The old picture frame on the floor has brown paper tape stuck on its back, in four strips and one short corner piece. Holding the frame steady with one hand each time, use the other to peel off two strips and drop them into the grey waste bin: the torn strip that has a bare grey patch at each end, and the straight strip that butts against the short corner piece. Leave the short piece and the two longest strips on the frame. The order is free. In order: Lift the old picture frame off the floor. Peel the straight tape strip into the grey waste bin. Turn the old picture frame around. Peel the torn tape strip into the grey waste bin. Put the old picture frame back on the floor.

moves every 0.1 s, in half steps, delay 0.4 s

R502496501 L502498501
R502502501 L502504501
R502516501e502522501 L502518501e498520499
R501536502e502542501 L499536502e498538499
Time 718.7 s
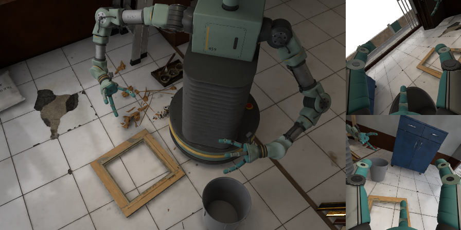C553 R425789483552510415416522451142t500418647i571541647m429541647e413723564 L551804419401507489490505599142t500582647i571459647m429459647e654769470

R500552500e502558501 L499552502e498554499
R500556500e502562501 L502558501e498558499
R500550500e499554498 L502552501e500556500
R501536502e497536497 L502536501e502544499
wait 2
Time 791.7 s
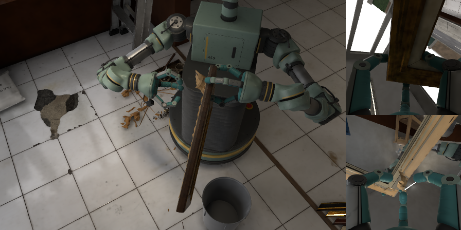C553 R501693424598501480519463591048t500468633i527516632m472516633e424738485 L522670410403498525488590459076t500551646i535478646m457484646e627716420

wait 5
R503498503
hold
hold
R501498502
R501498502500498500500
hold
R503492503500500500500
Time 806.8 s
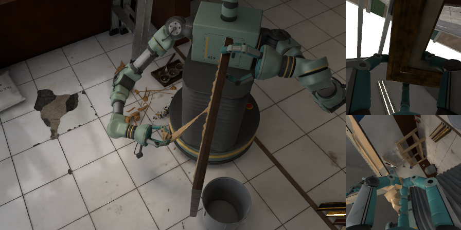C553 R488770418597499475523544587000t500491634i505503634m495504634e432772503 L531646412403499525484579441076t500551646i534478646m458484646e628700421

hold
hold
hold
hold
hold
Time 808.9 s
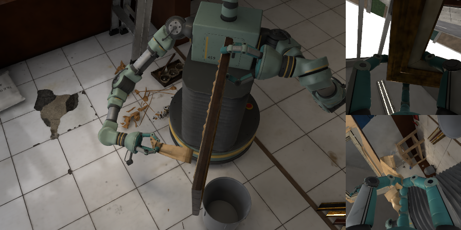C553 R478779415597499475523544587000t500491634i505503634m495504634e432770499 L531646412403499525484579441075t500551646i533477646m457484646e628699421

hold
hold
hold
hold
hold
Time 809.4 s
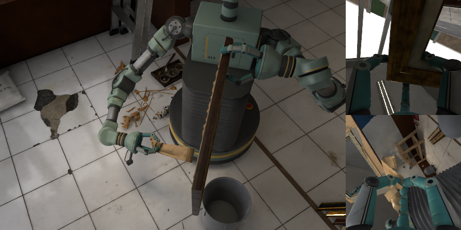C553 R478779415597499475523544587000t500491634i505503634m495504634e432770499 L531646412403499525484579441075t500551646i533477646m457484646e628699421

hold
hold
hold
hold
hold
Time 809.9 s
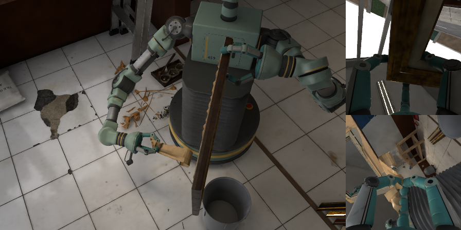C553 R478779415597499475523544587000t500491634i505503634m495504634e432770499 L531646412403499525484579441076t500551646i533477646m457484646e628699421

hold
hold
hold
hold
hold
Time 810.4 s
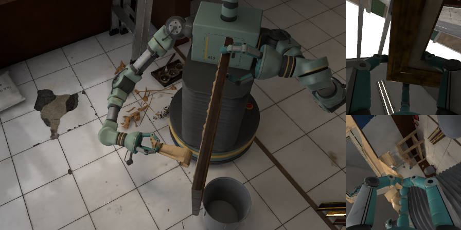C553 R478779415597499475523544587000t500491634i505503634m495504634e432770499 L531646412403499525484579441076t500551646i533477646m457484646e628699421

hold
hold
hold
hold
hold
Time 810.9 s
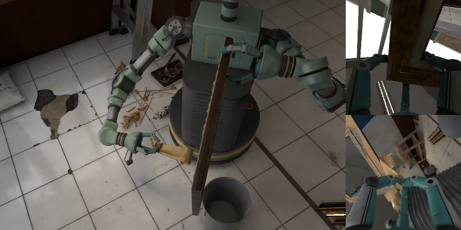C553 R478779415597499475523544587000t500491634i505503634m495504634e432770499 L531646412403499525484579441076t500551646i533477646m457484646e628699421

hold
hold
hold
hold
hold
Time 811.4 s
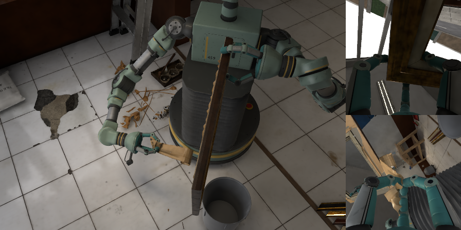C553 R478779415597499475523544587000t500491634i505503634m495504634e432770499 L531646412403499525484579441076t500551646i533477646m457484646e628699421

R515502498502502507500 L511494499
R533506495504504516500 L521492492496498501500
R557514492508506530500 L538490484
R576520490511508539500 L551488478498496501500
R588524487511510545500 L558486476498496501500
